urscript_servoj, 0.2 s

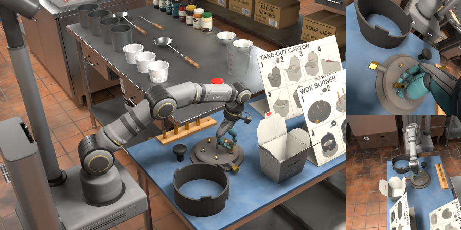R joints 13 52 12 57 -3 86 -157, 557 -63 952, 34 -17 -93, -83 42 -38, 12, tips 13 28 104, 20 52 105, 6 53 105. Torso joints 575. Base. Camera -234 -1020 1906, 42 72 -55, 85 -53 -5
servoj([0.2289, 0.9074, 0.2032, 0.9933, -0.0588, 1.4936, -2.7441])
rq_move(217)
set_thumb([0.013, 0.028, 0.104])
set_index([0.020, 0.052, 0.105])
set_middle([0.006, 0.053, 0.105])
set_torso([0.575])
set_base([0.000, 0.000, 0.0000])

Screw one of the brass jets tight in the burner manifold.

servoj([0.2284, 0.9152, 0.1745, 0.9810, 0.0161, 1.4662, -2.4934])
rq_move(255)
set_thumb([0.014, 0.034, 0.103])
set_index([0.019, 0.047, 0.105])
set_middle([0.006, 0.050, 0.104])
set_base([0.000, 0.000, 0.0001])
